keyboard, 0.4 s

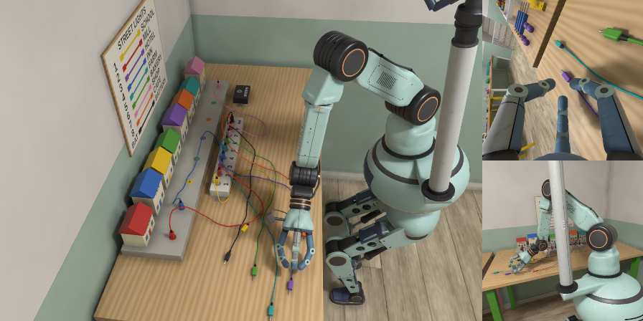R 125 982 612, -14 57 -81, 9 82 56, 27, tips 0 -22 147, 19 11 147, -19 11 147. Base. Camera 1790, -1 69 72, 100 2 0

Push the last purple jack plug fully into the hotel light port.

> a6 f18 s30 e2 x1
